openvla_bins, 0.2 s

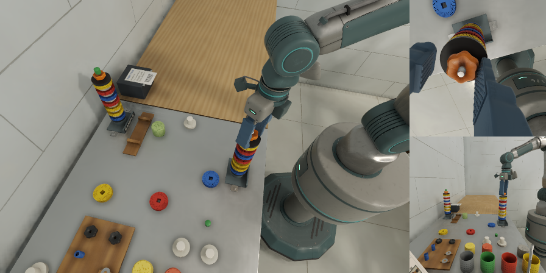R 137 -16 583, -4 56 83, 71 -57 42, 47. Camera 714, 4 -55 -83

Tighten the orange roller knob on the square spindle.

126 128 128 129 119 116 134
